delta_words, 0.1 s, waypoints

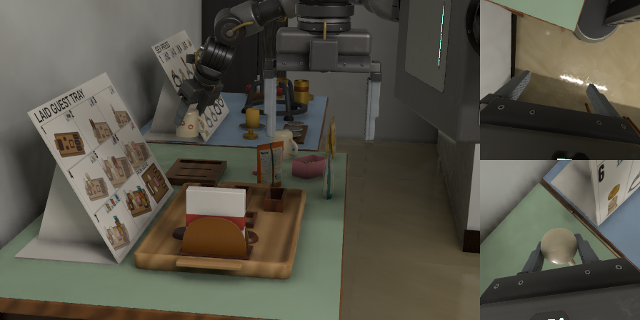R -131 453 2022, -38 86 33, 66 0 75, 56. L 103 222 949, 0 100 0, 100 0 -8, 110. Base. Camera 546, 0 27 96, 100 -2 0

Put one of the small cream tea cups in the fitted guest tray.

R right 11 up 7 near 79 cw 1 close 6 L right 0 tipaway 0 B500500500
